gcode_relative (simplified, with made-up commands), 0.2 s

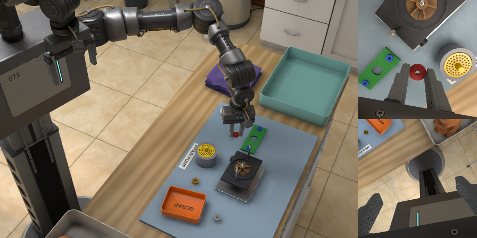R 314 39 1473, 0 0 -100, 0 -100 0, 110. L 509 521 1013, 0 0 -100, -64 -77 0, 24. Base. Camera 1213 -418 2281, -51 47 -72, 69 73 -1

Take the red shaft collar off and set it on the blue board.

T2 G91 G1 X-34.3 Y20.1 Z-26.0 A0.0 B0.0 C-3.6 S18.1
